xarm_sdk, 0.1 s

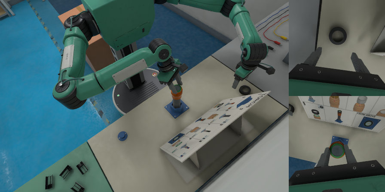R 575 -11 200, 30 15 -94, 43 -90 -1, 40. L 662 331 54, 0 0 -100, 14 -99 0, 85. Base. Camera 946 -290 868, -52 17 -84, 51 85 -15
right.set_servo_cartesian([575.2, -11.0, 199.7, -179.4, -19.9, 25.1])
right.set_gripper_position(312)
left.set_servo_cartesian([661.7, 330.8, 53.9, 179.9, 0.2, 7.9])
left.set_gripper_position(658)
base.move(0.0, 0.0, 0.0)

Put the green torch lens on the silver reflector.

right.set_servo_cartesian([575.2, -10.8, 198.9, -179.4, -19.9, 25.2])
right.set_gripper_position(474)
left.set_servo_cartesian([667.6, 332.5, 49.6, 179.9, 0.3, 7.9])
base.move(0.0, 0.1, 0.0)
